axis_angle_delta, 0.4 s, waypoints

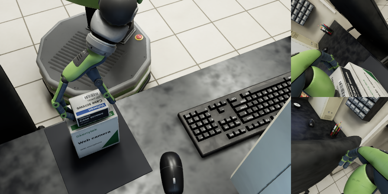R 721 13 249, 0 0 -100, 100 0 0, 118, tips 15 -28 141, 23 110 144, 6 110 144. L 651 506 167, 20 27 -94, -80 60 0, 88, tips 14 13 146, 23 -90 144, 6 -91 144. Camera 974 815 820, -51 -26 -82, -48 88 2

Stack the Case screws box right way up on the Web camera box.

right position: 0.0 0.0 0.0; rotation: 0.59 -0.79 -0.14 0.1
left position: -0.2 0.0 0.7; rotation: 0.61 0.79 -0.12 0.1; gripper: 9.9; thumb: 0.0 0.7 -0.2; index: 0.0 -0.8 0.0; middle: 0.0 -0.9 0.0
